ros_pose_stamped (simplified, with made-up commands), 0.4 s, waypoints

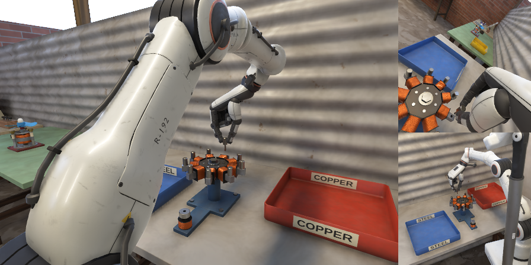R 654 239 201, 0 0 -100, -17 99 0, 0, tips 21 51 176, 22 83 178, 10 63 89, -14 60 80, -31 59 72. Base. Camera 33 -207 414, 71 66 -24, 67 -74 -3
pose: {position: {x: 0.6537, y: 0.2391, z: 0.2009}, orientation: {x: 0.086, y: -0.996, z: 0.000, w: 0.001}}
gripper: {position: 0.0003}
thumb: {thumb_x: 0.0214, thumb_y: 0.0514, thumb_z: 0.1763}
index: {index_x: 0.0224, index_y: 0.0826, index_z: 0.1779}
middle: {middle_x: 0.0096, middle_y: 0.0633, middle_z: 0.0895}
ring: {ring_x: -0.0144, ring_y: 0.0595, ring_z: 0.0798}
little: {little_x: -0.0311, little_y: 0.0595, little_z: 0.0723}
base: {forward: 0.0000, left: 0.0000, turn_left: 0.000}

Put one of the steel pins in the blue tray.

pose: {position: {x: 0.6115, y: 0.3024, z: 0.2196}, orientation: {x: 0.087, y: -0.996, z: 0.001, w: 0.002}}
gripper: {position: 0.0000}
thumb: {thumb_x: 0.0234, thumb_y: 0.0708, thumb_z: 0.1695}
index: {index_x: 0.0255, index_y: 0.0643, index_z: 0.1715}
middle: {middle_x: 0.0096, middle_y: 0.0643, middle_z: 0.0885}
ring: {ring_x: -0.0144, ring_y: 0.0615, ring_z: 0.0788}
little: {little_x: -0.0305, little_y: 0.0595, little_z: 0.0719}
base: {forward: 0.0000, left: -0.0001, turn_left: 0.000}
